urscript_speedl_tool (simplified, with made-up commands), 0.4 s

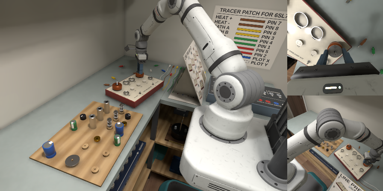R 3 449 1045, 0 100 0, -24 0 97, 47. Base. Camera 537, 3 52 85, 100 -6 0

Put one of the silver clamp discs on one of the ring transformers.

speedl(in_tool([0.000, 0.001, 0.001, -0.01, 0.00, 0.00]), a=5)
rq_move(121)
set_base([0.000, 0.000, 0.000])
